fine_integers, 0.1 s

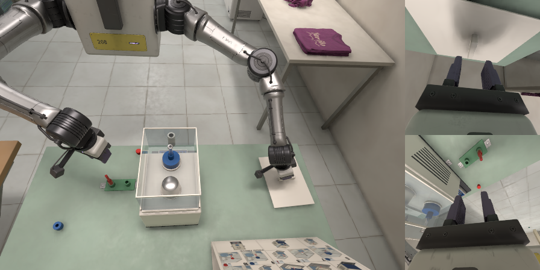R 541 -11 276, -14 7 -99, -40 -92 -1, 34. L 527 676 96, -3 47 -88, -100 -6 1, 42. Base. Camera 894 244 877, -58 10 -81, 6 99 8
54120,-1088,27617,-30262,6300,2375,3432,52703,67600,9572,-20131,18911,5128,4190,0,0,0

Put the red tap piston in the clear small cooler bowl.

54829,-4708,23596,-28552,10271,3476,3432,52692,67611,9571,-20131,18909,5136,4190,1,-4,0
